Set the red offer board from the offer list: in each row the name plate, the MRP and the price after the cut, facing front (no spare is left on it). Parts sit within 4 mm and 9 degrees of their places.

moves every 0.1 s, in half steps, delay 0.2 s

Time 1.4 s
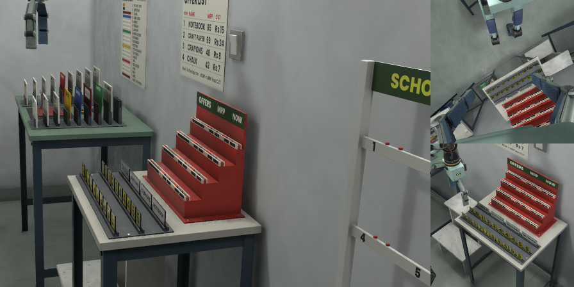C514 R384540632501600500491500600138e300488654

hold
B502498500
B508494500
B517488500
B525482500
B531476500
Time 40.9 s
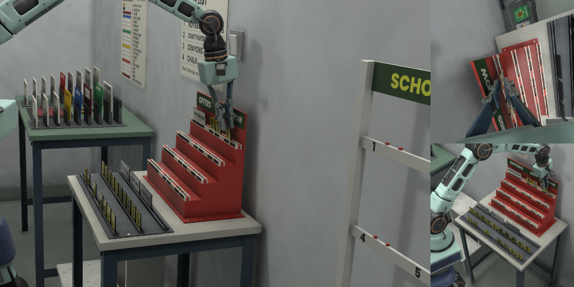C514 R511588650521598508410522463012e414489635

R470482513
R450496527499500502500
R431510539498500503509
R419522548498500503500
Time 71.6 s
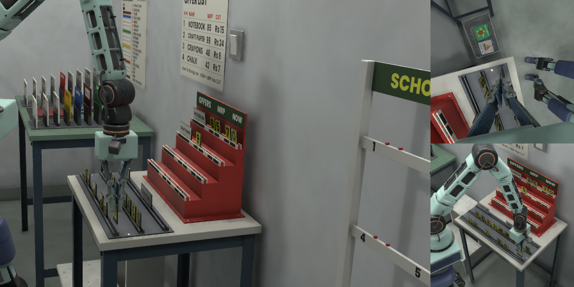C514 R445630595501600499407501462003e409480613

R556452576e485490558
R557454577e487494550
R557456577
R557458577
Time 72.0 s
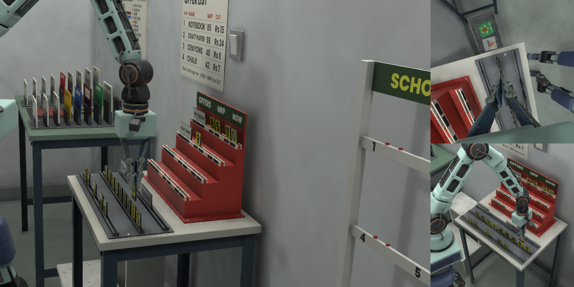C514 R456619611500600499407500462003e406478626

R557460577
R561460579
R561462579
R561464579
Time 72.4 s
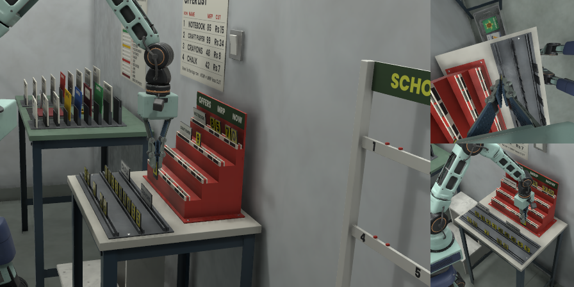C514 R468609628500600499407500462003e405479635

R561466579
R562468580e517532538
R563472578
R560478572
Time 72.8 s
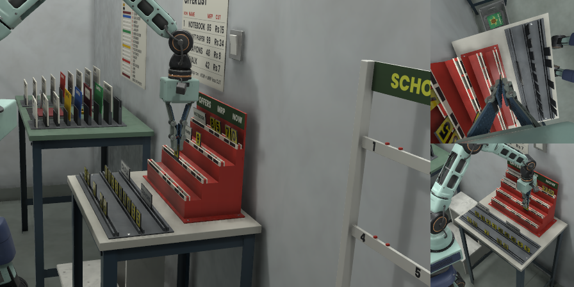C514 R481601646500600499407500462003e408485642

R555484561
R542492543
R527498525
R515502511
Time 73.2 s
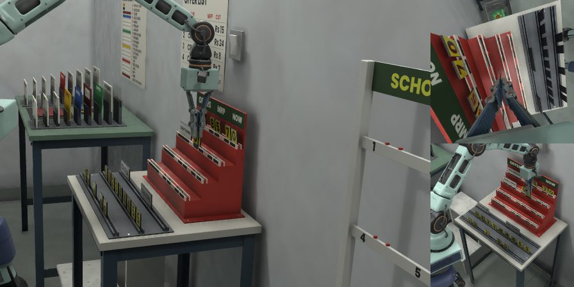C514 R493597661500600499407500462003e413494647

R507502504
hold
hold
hold
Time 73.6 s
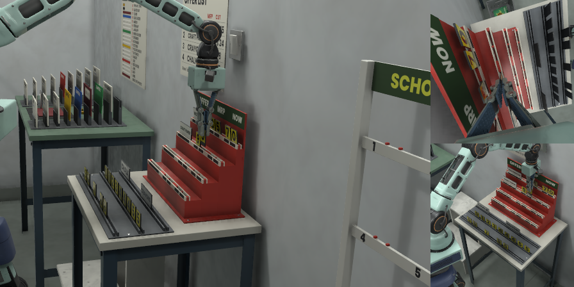C514 R496597664501600499407500462003e415496648

R501508498
R503516499
R502520501
R500518500
R498516499
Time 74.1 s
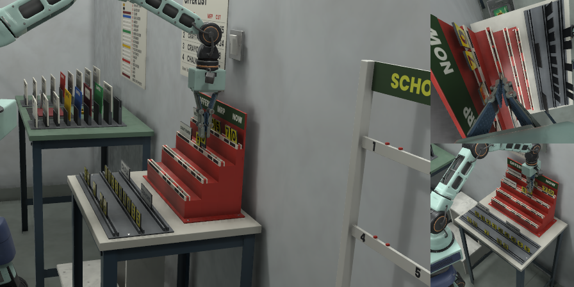C514 R496599663501600499407500462003e416497648

R500514500500500500510
R500508500500500500506
hold
R500500500
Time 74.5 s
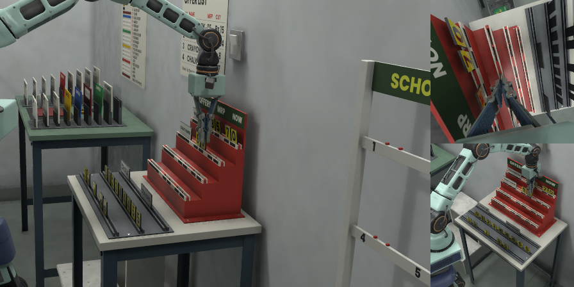C514 R496602663501600499407500462011e416498648

R500498500
R500488500
R500474500
R496464500
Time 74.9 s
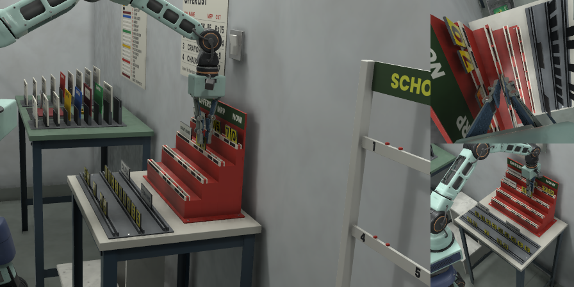C514 R496602663501600499407500462012e416498648

R489464498
R468478495
R446496494500500500509
R424512491e453450505
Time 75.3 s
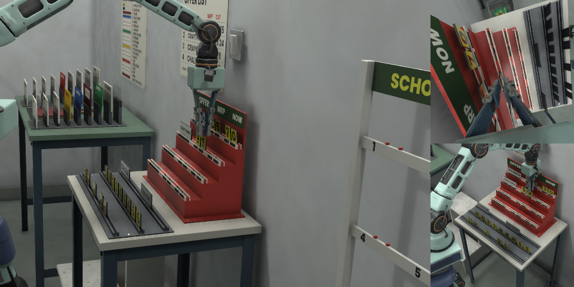C514 R494595663501600500407501462012e412492647

R410522488e449450505
R404530486499500502500
R404534486
R403538488
